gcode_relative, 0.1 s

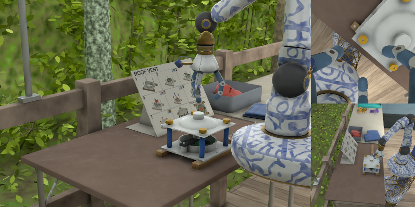R 343 -35 256, 0 0 -100, -18 -98 0, 70, tips 0 -43 147, 37 21 147, -37 21 147. Base. Camera 44 1471 665, 29 -92 -27, -95 -30 0

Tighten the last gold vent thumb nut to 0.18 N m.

M2
